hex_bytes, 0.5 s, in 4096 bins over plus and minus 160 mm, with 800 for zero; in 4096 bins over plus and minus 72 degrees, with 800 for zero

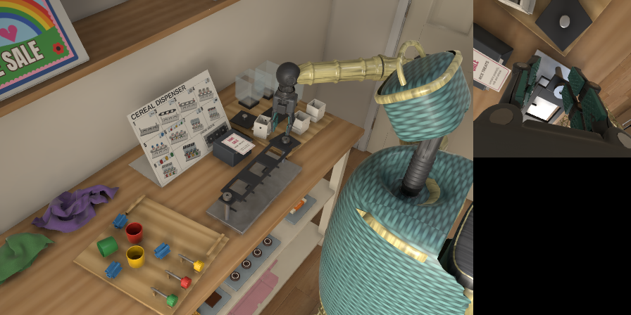R 207 1064 1351, 0 100 0, 93 0 -36, 46. Base. Camera 1229, 2 67 74, 100 -3 0

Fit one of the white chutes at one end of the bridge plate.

BDA4718F58057FE85B530800800800
